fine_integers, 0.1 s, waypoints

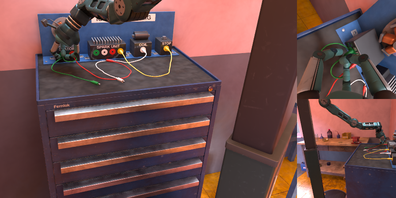R 713 -106 1011, 51 -14 -85, -7 -99 12, 17, tips 0 -20 150, -10 -6 134, -16 9 149. Base. Camera -200 643 1418, 48 -74 -47, -83 -56 5
71289,-10641,101122,28971,-582,8093,1670,0,-1976,15018,-994,-574,13355,-1620,935,14902,0,0,0

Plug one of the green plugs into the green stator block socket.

71300,-10763,101070,28875,-608,8084,1144,0,-1376,14918,-936,-565,13418,-1520,935,15202,-3,-1,2
